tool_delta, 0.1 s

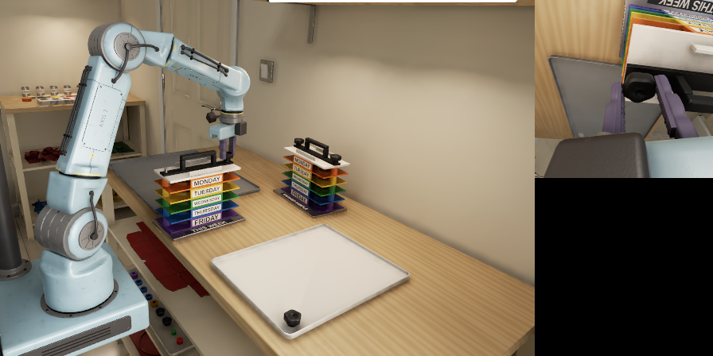R -86 354 1120, 0 100 0, -52 0 -85, 31. Base. Camera 546, 2 36 93, 100 -6 0

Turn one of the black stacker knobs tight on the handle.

R506502501499500555470 B500500500
